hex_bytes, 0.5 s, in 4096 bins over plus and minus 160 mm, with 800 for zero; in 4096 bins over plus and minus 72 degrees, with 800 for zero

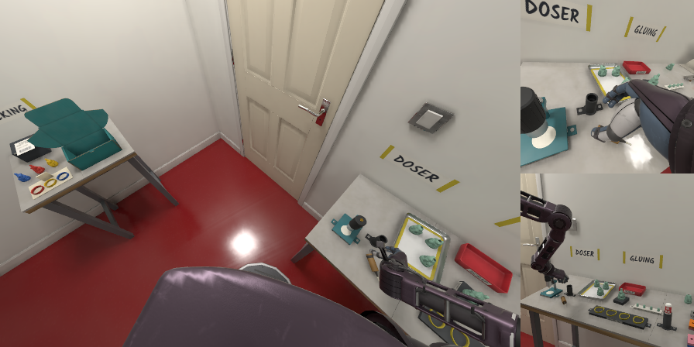R 429 669 107, -3 90 44, 100 1 6, 47, tips 13 10 104, 20 69 106, 5 69 105, -8 34 55, -18 33 50. Base. Camera 786, 0 84 55, 100 0 0

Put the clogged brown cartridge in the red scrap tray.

5CC89E9B87FC8A87F96B6800800800800800800800800800800800800800800800800800800
